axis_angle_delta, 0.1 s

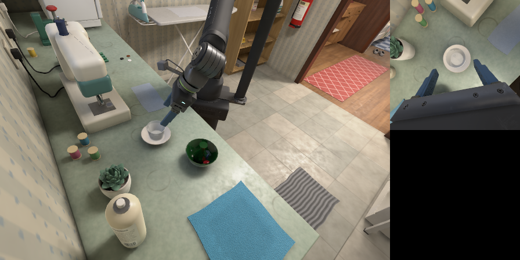R 145 414 133, 47 8 -88, 16 -99 0, 87. Camera 32 876 565, 1 -69 -73, -98 -15 12

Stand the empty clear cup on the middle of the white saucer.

position: -0.9 -0.2 2.2; rotation: -0.13 0.99 0.00 4.5
